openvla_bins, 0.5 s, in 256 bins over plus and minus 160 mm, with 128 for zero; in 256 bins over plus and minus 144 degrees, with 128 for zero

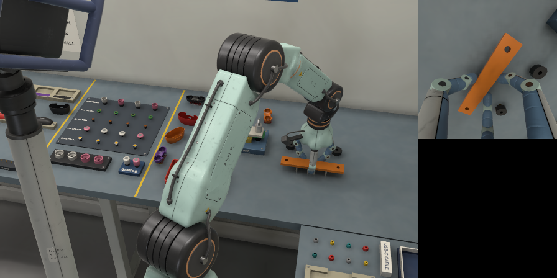R 294 64 1402, 4 71 70, 22 -69 69, 40, tips 0 -30 146, 24 14 146, -23 14 146. Base. Camera 1002, -2 -76 -65

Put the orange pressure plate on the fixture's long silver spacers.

128 121 122 128 128 128 40 128 129 128 128 127 129 127 127 128 128 128 128
